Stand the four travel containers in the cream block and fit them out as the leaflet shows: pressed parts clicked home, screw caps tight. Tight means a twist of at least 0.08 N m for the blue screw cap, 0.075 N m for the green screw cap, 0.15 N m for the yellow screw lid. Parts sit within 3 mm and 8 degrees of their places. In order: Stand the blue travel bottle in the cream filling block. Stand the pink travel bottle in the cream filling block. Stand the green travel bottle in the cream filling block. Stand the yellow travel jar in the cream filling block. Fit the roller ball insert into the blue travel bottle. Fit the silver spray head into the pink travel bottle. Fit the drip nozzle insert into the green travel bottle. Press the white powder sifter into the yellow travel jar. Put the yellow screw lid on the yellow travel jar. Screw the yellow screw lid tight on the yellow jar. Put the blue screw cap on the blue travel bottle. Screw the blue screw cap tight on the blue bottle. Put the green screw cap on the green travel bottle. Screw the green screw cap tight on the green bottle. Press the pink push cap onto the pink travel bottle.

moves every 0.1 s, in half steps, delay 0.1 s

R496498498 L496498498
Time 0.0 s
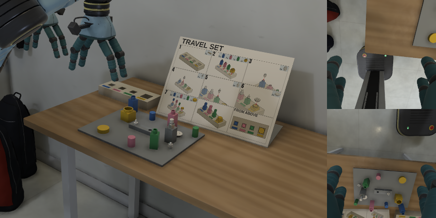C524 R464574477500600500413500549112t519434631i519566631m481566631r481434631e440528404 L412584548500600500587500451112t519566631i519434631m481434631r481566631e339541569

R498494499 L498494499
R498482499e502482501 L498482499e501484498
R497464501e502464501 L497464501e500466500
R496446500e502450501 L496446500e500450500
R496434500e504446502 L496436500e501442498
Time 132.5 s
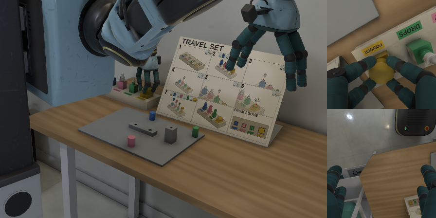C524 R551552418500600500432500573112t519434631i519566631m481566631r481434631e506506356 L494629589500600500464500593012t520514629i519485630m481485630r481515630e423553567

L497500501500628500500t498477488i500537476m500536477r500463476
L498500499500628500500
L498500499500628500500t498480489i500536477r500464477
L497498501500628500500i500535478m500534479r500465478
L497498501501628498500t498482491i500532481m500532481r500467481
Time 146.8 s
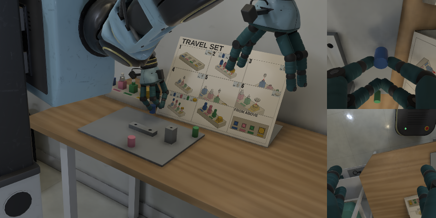C524 R551552418500600500432500573112t519434631i519566631m481566631r481434631e506506356 L504629550524596483556500583014t518514630i519484630m481495628r481504627e417556567

hold
L490494511500496500500
L481488528500490500500
L465478556500468500500
L452472581500446500500
L442466596500426500500
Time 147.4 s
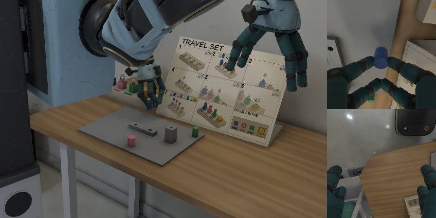C524 R551552418500600500432500573112t519434631i519566631m481566631r481434631e506506356 L499626558527596488542500591014t518514630i519484630m481495628r481504627e410554568

L439464601500418500500
L439466601500412500500
L440466600500410500500
L441466598500408500500
L440466595502408501500e459476497
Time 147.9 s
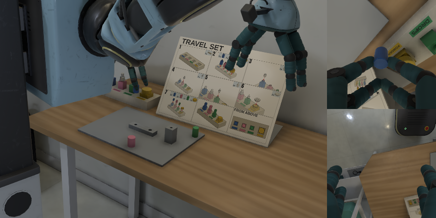C524 R551552418500600500432500573112t519434631i519566631m481566631r481434631e506506356 L485619581529596506478501598014t518514630i519484630m481495628r481504627e395549568

L440466595502408501500e468476497
L438468594502408501500
L436468595500408500500
L434468594500410500500
L431472595500412500500
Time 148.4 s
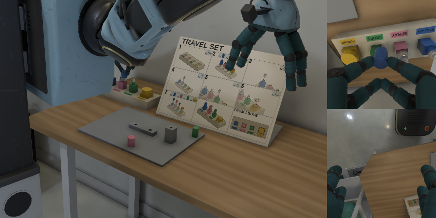C524 R551552418500600500432500573112t519434631i519566631m481566631r481434631e506506356 L471611602519596523421501561014t518514630i519484630m481495628r481504627e389545567

L429478594502418501500
L437490584502430501500
L448504568502446501500
L466514545502464501500
L481520524
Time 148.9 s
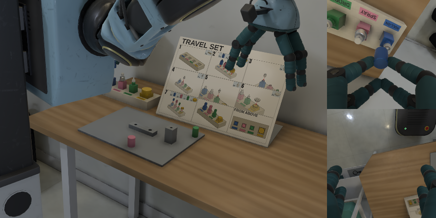C524 R551552418500600500432500573112t519434631i519566631m481566631r481434631e506506356 L458610619505596529401500517014t518514630i519484630m481495628r481504627e389545567

L491514509502492501500
hold
hold
hold
Lt500480491r500476484
hold
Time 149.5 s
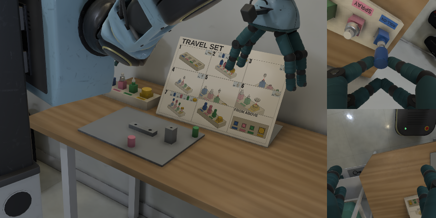C524 R551552418500600500432500573112t519434631i519566631m481566631r481434631e506506356 L457612620504595530401500513014t518514630i519484630m481495628r481504627e389545567

L501500498
hold
Li500534479m500524484
L499498497
hold
Lt500480491i500534480r500477485
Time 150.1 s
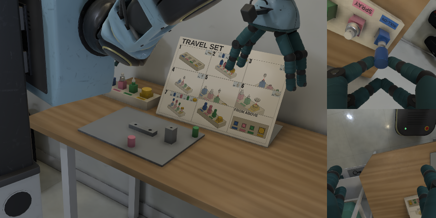C524 R551552418500600500432500573112t519434631i519566631m481566631r481434631e506506356 L457612620504595530401500513014t518514630i519484630m481495628r481505627e389545567

hold
L498504499
L498512499
L498518499t500481491i500533480m500523485
L498520499
L498520499
L498520499
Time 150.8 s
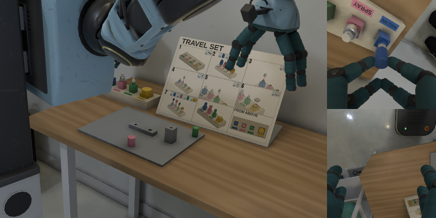C524 R551552418500600500432500573112t519434631i519566631m481566631r481434631e506506356 L457615620504595530401500513014t518515630i519484630m481495628r481505627e390546567

L499520497
L499518497
L499514497
L498512499498504499500
L501506498498520499500
